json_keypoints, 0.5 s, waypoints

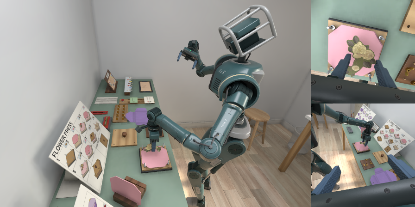R 337 -141 432, 11 87 -47, 92 9 39, 110. L 428 352 89, 0 1 -100, 38 -92 -1, 56. Base. Camera 273 1003 754, 20 -84 -51, -97 -25 5
{"right": {"points": [323.4, -245.8, 488.8, 277.0, -147.0, 406.9, 396.2, -134.8, 457.2]}, "left": {"points": [428.1, 350.7, 208.6, 442.4, 316.8, 88.2, 413.5, 387.0, 89.0]}, "base": [0.0, 0.0, 0.000]}

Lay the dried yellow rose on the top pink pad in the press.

{"right": {"points": [324.2, -245.8, 488.5, 277.8, -147.0, 406.7, 397.1, -134.8, 456.9]}, "left": {"points": [428.6, 350.9, 208.1, 442.7, 317.3, 87.7, 414.0, 387.1, 88.5]}, "base": [-9.8, 4.6, 0.018]}
